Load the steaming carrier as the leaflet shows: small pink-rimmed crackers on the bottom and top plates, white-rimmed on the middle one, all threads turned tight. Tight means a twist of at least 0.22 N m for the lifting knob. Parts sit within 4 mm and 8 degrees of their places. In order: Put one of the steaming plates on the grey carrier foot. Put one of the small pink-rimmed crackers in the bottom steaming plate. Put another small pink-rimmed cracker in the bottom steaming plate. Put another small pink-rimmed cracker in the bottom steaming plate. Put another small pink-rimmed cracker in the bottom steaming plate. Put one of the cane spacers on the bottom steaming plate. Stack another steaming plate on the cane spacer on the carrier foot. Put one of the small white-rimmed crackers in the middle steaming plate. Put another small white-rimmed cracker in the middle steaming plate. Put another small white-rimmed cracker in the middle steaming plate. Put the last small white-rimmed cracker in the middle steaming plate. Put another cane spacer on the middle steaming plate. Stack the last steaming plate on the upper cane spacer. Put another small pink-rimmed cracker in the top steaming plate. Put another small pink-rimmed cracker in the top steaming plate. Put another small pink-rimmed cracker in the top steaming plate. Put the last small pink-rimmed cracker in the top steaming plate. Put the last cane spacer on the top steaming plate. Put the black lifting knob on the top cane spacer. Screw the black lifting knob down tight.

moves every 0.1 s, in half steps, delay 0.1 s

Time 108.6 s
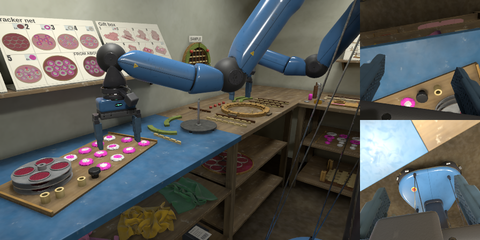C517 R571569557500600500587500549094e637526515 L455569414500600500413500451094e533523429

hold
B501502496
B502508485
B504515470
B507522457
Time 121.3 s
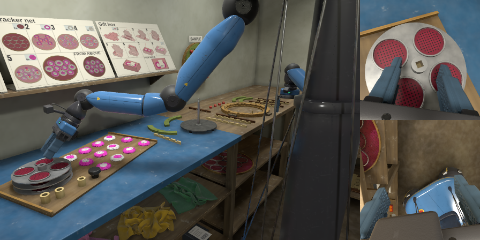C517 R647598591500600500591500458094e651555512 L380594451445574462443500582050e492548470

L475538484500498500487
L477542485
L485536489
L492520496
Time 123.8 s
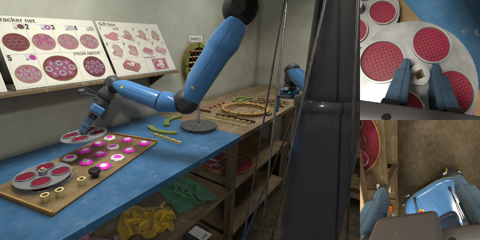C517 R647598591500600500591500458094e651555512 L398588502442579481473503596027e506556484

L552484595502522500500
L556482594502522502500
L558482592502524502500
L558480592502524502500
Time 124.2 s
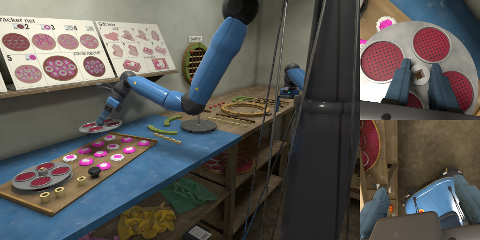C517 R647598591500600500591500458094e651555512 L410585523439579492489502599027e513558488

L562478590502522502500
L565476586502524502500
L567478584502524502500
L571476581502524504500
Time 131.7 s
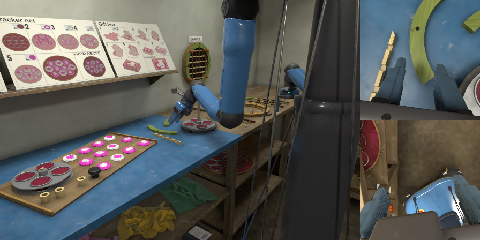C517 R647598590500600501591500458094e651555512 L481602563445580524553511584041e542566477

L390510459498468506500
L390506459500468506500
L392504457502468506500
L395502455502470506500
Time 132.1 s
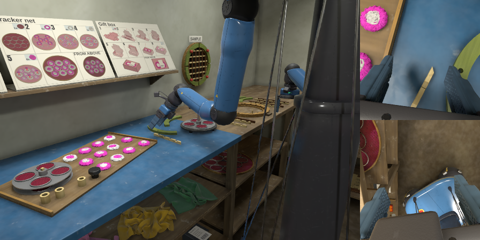C517 R647598591500600501591500458094e651555512 L457604555439578509531513594073e536565483

L395500453501472508500
L395498451503474508500
L395498451506474506500
L397496449506474506500
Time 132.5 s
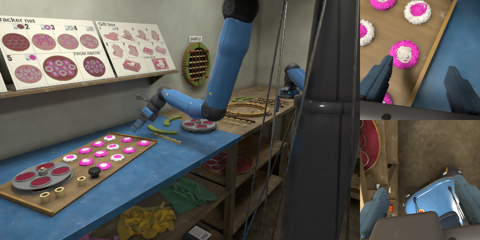C517 R647598591500600501591500458094e651555512 L435604545434575498510511599073e526562488

L399494448508476506500
L403494446510478505500
L409496448510478505500
L427500457510482503500
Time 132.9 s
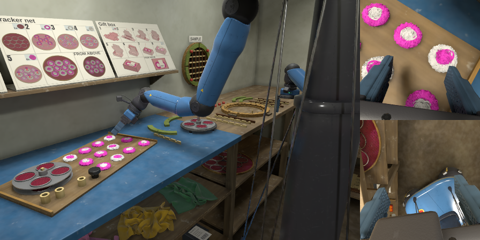C517 R647598591500600501591500458094e651555512 L413603534433573491492505600073e515558491

L446500469510488503500
L471500482506494500500
L490500493502498500500
hold
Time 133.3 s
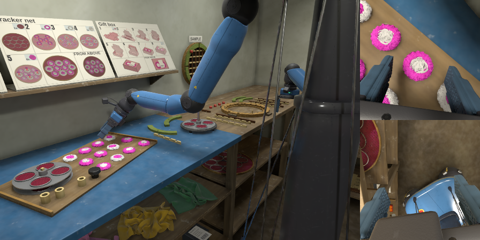C517 R647598590500600501591500458094e651555512 L403604528433573489485500599073e510556491

hold
L484518497
L468538496500500500497
L468544496
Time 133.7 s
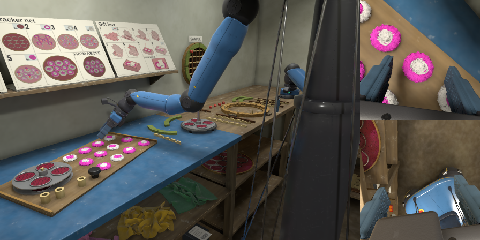C517 R647598590500600501591500458094e651555512 L401606528433573489484500599073e507554492

L478538497
L490520497
L498504500500500500497
hold
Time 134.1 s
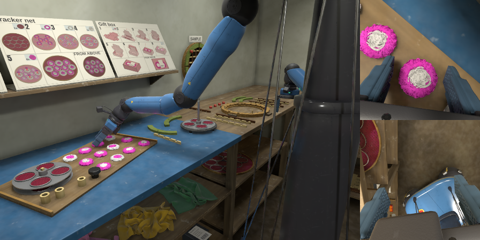C517 R647598591500600500591500458094e651555512 L397613527433573489484500599070e503552493

L500498500500500500497
hold
L500500500500500500497
hold
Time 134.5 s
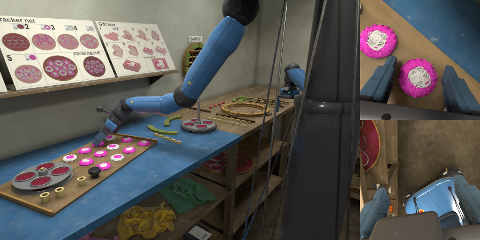C517 R647598590500600501591500458094e651555512 L397613527433573489484500599064e503551494

L500500500500500500497
hold
L500498498500500500497
hold
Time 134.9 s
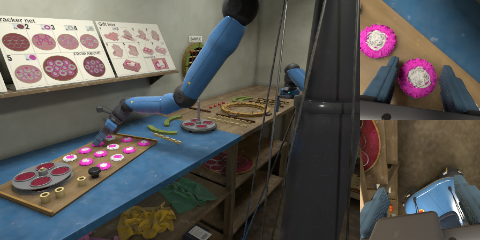C517 R647598590500600500591500458094e651555512 L397613527433573489484500599055e503551494

L500500500500500500497
hold
L502496500
L506474504500502500497
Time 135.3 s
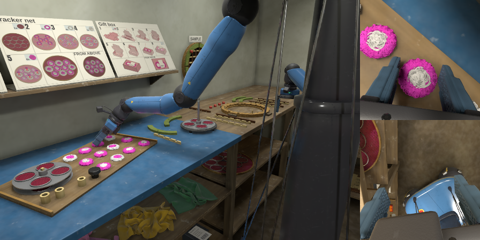C517 R647598590500600501591500458094e651555512 L397613527433573489484500599055e503552494

L515454515500504500500
L542454541500510500500
L566468564498518502500
L582482571496522502500
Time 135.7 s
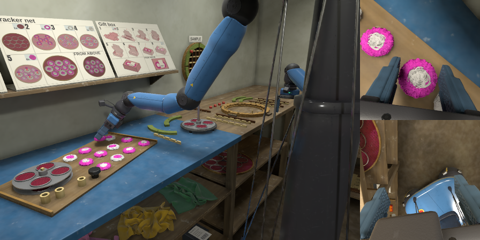C517 R647598590500600501591500458094e651555512 L401605532432573492488500599055e508554493

L586488572498524500500
L588492568498524500500
L590496564498524500500
L592498560498524500500
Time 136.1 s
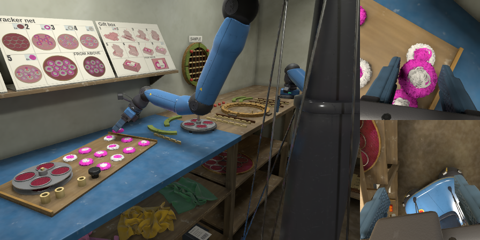C517 R647598591500600500591500458094e651555512 L420602547431572502506502600055e520559492

L595498556500524500500
L599498552500526500500
L601498548500526500500
L603500545500528500500
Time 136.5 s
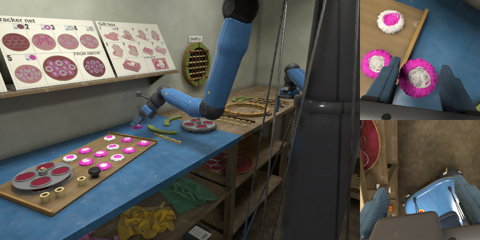C517 R647598591500600500591500458094e651555512 L444602561433572516527503596055e533564487

L604500541500528500500
L606500535500528500500
L606498533500528500500
L608498529500530500500
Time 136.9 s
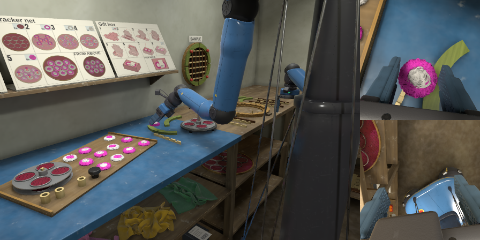C517 R647598591500600500591500458094e651555512 L464601568437572528544504590055e539565481

L611500523500530498500
L611500519502530498500
L611500515502532498500
L614500511500532498500
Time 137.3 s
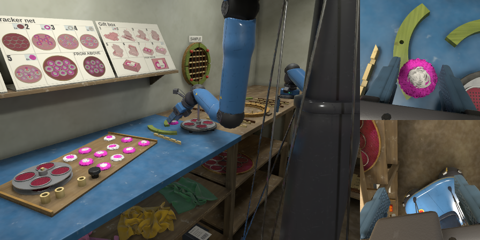C517 R647598591500600500591500458094e651555512 L489601573445572542563503578055e545566473

L614498509500532498500
L612498505502534496500
L606500501502532496500
L588500500502526496500
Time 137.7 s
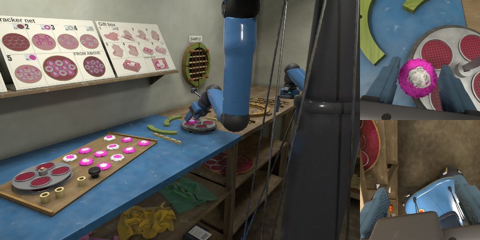C517 R647598591500600500591500458094e651555512 L517601575459573555582502558055e546567462

L564500498500520496500
L534500500500512498500
L510500501
hold
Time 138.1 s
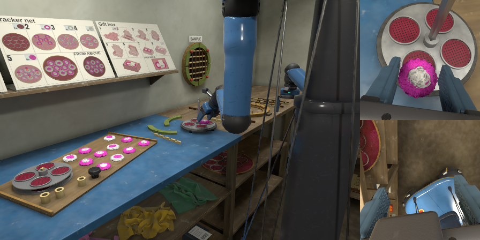C517 R647598590500600501591500458094e651555512 L528601574467573560588500547055e546566460

hold
hold
L493510512
L486520525
L484528527
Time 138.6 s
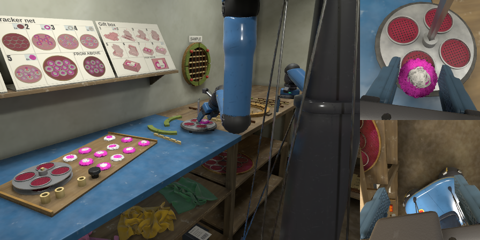C517 R647598590500600501591500458094e651555512 L527602576467573560588500547055e546567462

L489528521
L493524510
L498516502500500500509
L500510498
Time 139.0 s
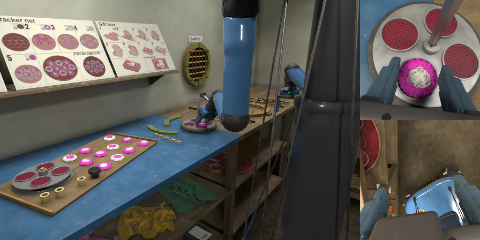C517 R647598591500600500591500458094e651555512 L525608580467573560588500547055e546567465

hold
hold
hold
hold
L501476490
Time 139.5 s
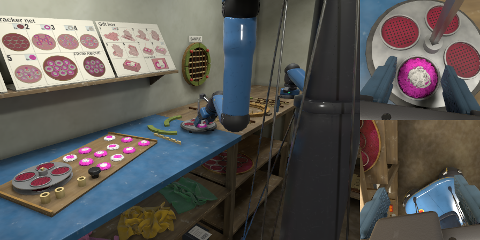C517 R647598591500600500591500458094e651555512 L525609580467573560588500547064e546567465

L495456480500496498500
L460462471500484498500
L420478465500472500500
L402490462498466500500
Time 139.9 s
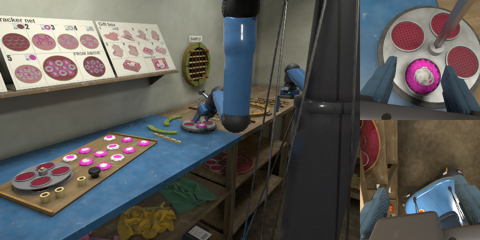C517 R647598590500600501591500458094e651555512 L522602576465573559586499552064e546567462

L400498462498464500500
L400500458500464500500
L403502452500464502509
L407502446500464502500
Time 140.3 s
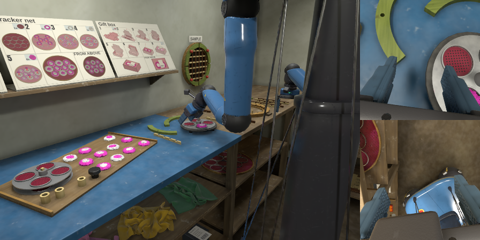C517 R647598591500600500591500458094e651555512 L497601566450574546567499574064e547567463

L409502442500464500500
L412502438498466500500
L414504434498466502500
L418504429500464502500
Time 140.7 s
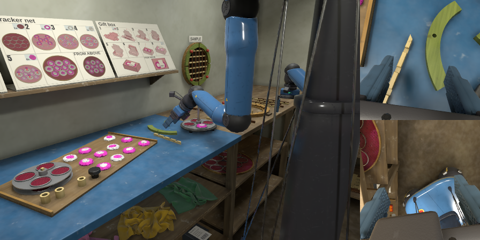C517 R647598590500600501591500458094e651555512 L480602556441574533549499587073e548567464

L423504425500464502500
L427502421500464502500
L429502417500464500500
L435504414500464500500
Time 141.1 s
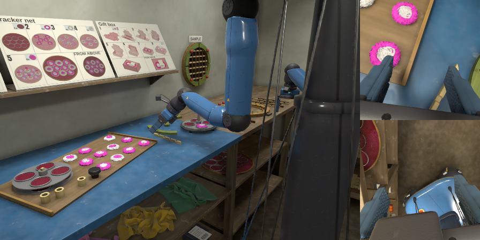C517 R647598590500600501591500458094e651555512 L461603537434574514521499598073e548567466

L439504412498466502500
L445502412498466502500
L453502417500468502500
L466502430500474502500
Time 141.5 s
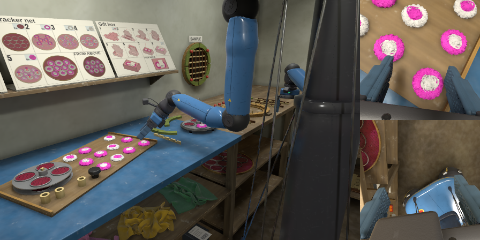C517 R647598590500600500591500458094e651555512 L449603521432574499498500600073e547567467

L477502448498482502500
L488500473498490500500
L497500492500496500500
hold
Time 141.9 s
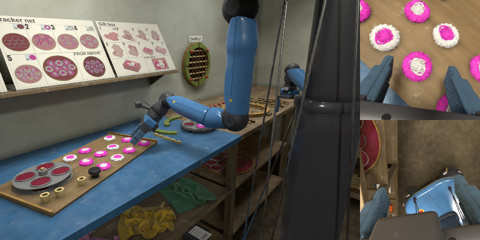C517 R647598590500600501591500458094e651555512 L444604509433573489484500599073e547567467

hold
L484520497
L468540494500500500497
L468542496
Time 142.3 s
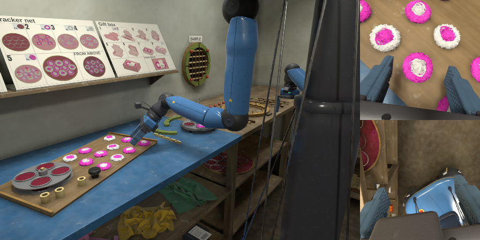C517 R647598590500600501591500458094e651555512 L443606509433573489484500599073e546567468

L478536497
L490520499
L500506500500500500497
L502498498
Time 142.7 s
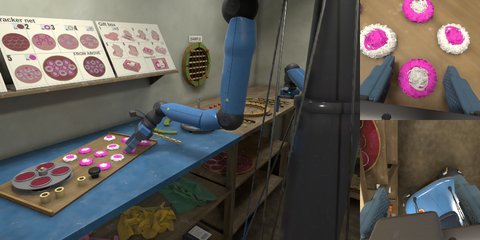C517 R647598591500600500591500458094e651555512 L438613509433573489484500599067e543567470

L500498498500500500497
hold
L500500500500500500497
hold
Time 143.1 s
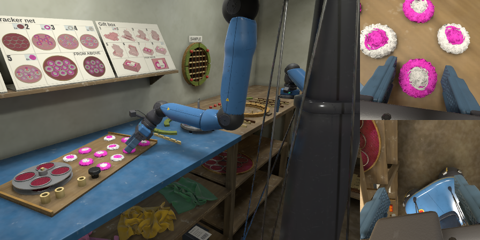C517 R647598590500600501591500458094e651555512 L438613508433573489484500599064e543567470

L502500500500500500497
hold
L500500500500500500497
hold
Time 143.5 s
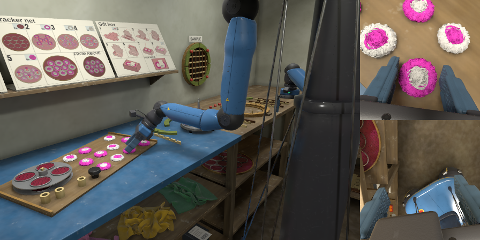C517 R647598590500600501591500458094e651555512 L438613508433573489484500599056e543567470

L500500500500500500497
hold
L500496500
L501474508
L503454522502502500500
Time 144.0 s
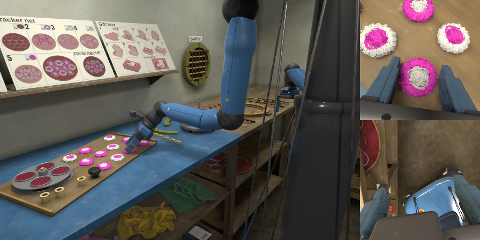C517 R647598590500600501591500458094e651555512 L438612509433573489484500599055e543567470

L506454557504502500500
L510464591508504501500
L513470607510504501500
L517474607510502499500
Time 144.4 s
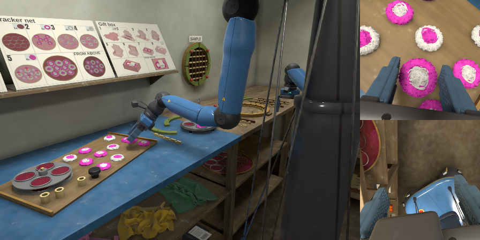C517 R647598590500600501591500458094e651555512 L440603523432573494486496599055e538566475

L521474606510502499500
L526472604510502501500
L532472602510502501500
L538472601512502499500
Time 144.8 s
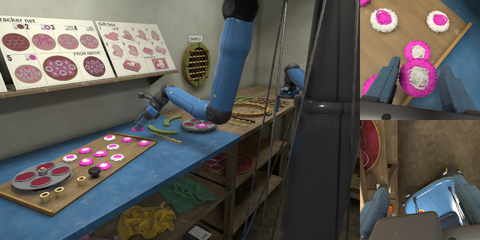C517 R647598591500600501591500458094e651555512 L445597547432573500487489599055e533564485

L542472599512502499500
L546472597510500499500
L550472593510500499500
L556472590510502499500
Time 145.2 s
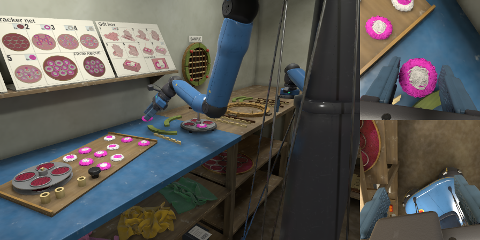C517 R647598591500600501591500458094e651555512 L455591568432574506487481597055e532561497

L563472586510502497500
L567472584510500497500
L571474581508500497500
L575476577508500497500
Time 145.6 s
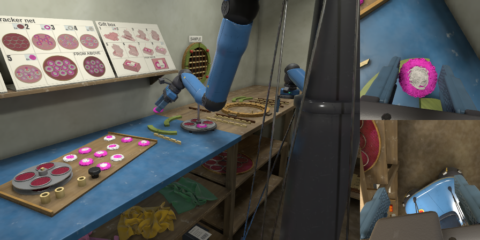C517 R647598590500600501591500458094e651555512 L467586585434574511487475596055e533558505

L582480569506500496500
L586482564504500496500
L591486558502498496500
L597492550502498496500
